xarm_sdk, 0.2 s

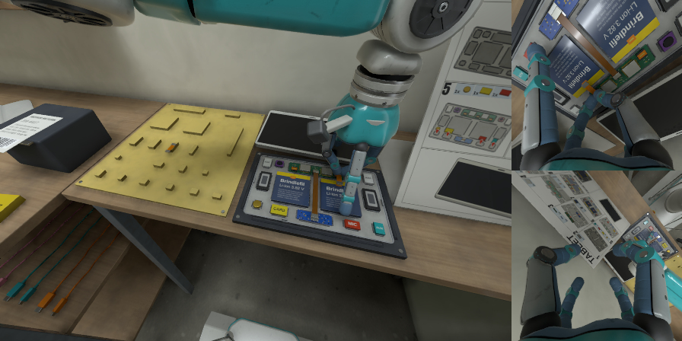R 442 -182 382, 10 -26 -96, 1 97 -26, 60, tips 0 -37 123, 36 0 123, 0 36 123, -36 0 123. L 412 -70 27, 1 0 -100, 0 100 0, 0, tips 0 3 123, 83 0 119, 0 -6 123, -76 0 122. Base. Head 13 46. Camera 156 18 258, 68 16 -72, 22 -97 0
right.set_servo_cartesian([441.6, -181.5, 381.6, -165.1, 5.9, -179.3])
right.set_gripper_position(403)
right.move_thumb(0.0, -36.8, 123.0)
right.move_index(36.4, 0.0, 122.7)
right.move_middle(0.0, 36.4, 122.7)
right.move_ring(-36.4, 0.0, 122.7)
left.set_servo_cartesian([411.5, -70.1, 26.8, 180.0, 0.3, 179.9])
left.set_gripper_position(0)
left.move_thumb(0.0, 3.4, 123.4)
left.move_index(82.8, 0.0, 118.9)
left.move_middle(0.0, -6.5, 123.4)
left.move_ring(-75.7, 0.0, 122.1)
base.move(0.0, 0.0, 0.0)
head.move(13.0, 45.7)

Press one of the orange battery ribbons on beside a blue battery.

right.set_servo_cartesian([441.5, -181.6, 381.7, -165.1, 5.9, -179.3])
right.set_gripper_position(402)
right.move_thumb(0.0, -36.4, 122.6)
right.move_index(36.8, 0.0, 122.8)
right.move_middle(0.0, 36.8, 122.8)
right.move_ring(-36.8, 0.0, 122.8)
left.set_servo_cartesian([411.0, -70.4, 24.7, 180.0, 0.3, 179.9])
left.move_thumb(0.0, -3.9, 119.3)
left.move_index(84.7, 0.0, 116.7)
left.move_middle(0.0, 4.4, 117.0)
left.move_ring(-75.6, 0.0, 122.1)
head.move(12.8, 45.6)
